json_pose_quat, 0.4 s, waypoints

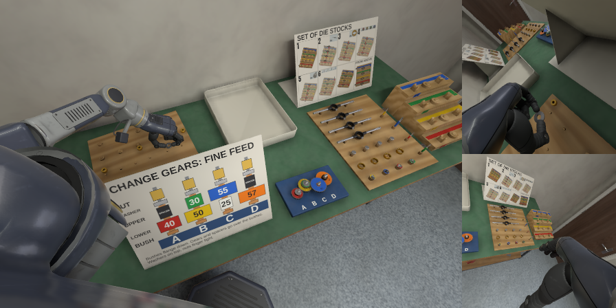R 431 -400 451, 0 0 -100, 100 0 0, 96, tips 15 -12 123, 21 106 124, 4 106 125, -13 107 122, -28 104 102. L 431 403 119, -1 0 -100, -55 83 1, 8, tips 18 -30 107, 18 -61 108, 7 -45 63, -10 -42 56, -22 -42 51. Base. Head 24 56. Camera 98 29 738, 52 23 -83, 40 -92 0
{"right": {"position": [0.431, -0.400, 0.451], "rotation": [0.001, -0.708, -0.707, 0.000], "gripper": 0.096, "thumb": [0.015, -0.012, 0.123], "index": [0.021, 0.106, 0.124], "middle": [0.004, 0.106, 0.125], "ring": [-0.013, 0.107, 0.122], "little": [-0.028, 0.104, 0.102]}, "left": {"position": [0.431, 0.403, 0.119], "rotation": [0.005, 0.290, -0.957, -0.002], "gripper": 0.008, "thumb": [0.018, -0.030, 0.107], "index": [0.018, -0.061, 0.108], "middle": [0.007, -0.045, 0.063], "ring": [-0.010, -0.042, 0.056], "little": [-0.022, -0.042, 0.051]}, "base": [0.000, 0.000, 0.000], "head": [0.411, 0.970]}

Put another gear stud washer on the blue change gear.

{"right": {"position": [0.432, -0.401, 0.451], "rotation": [0.001, -0.708, -0.707, 0.001]}, "left": {"position": [0.535, 0.283, 0.163], "rotation": [0.000, 0.384, -0.923, -0.002], "gripper": 0.000, "thumb": [0.018, -0.032, 0.105], "index": [0.019, -0.057, 0.106], "ring": [-0.010, -0.043, 0.056]}}
